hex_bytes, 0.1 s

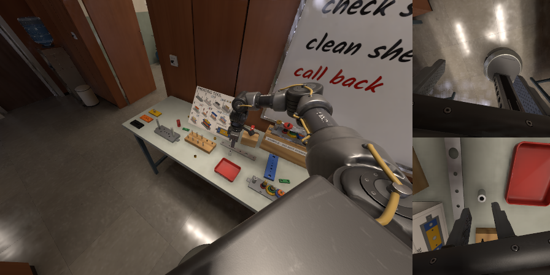R 163 625 557, 0 100 0, -35 0 -94, 33. L -575 276 87, 0 100 0, 88 0 47, 110. Base. Head -28 46. Camera 747, 0 72 70, 100 0 0

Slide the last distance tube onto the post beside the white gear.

800800800800800800B22800800800800800800000801800804800800
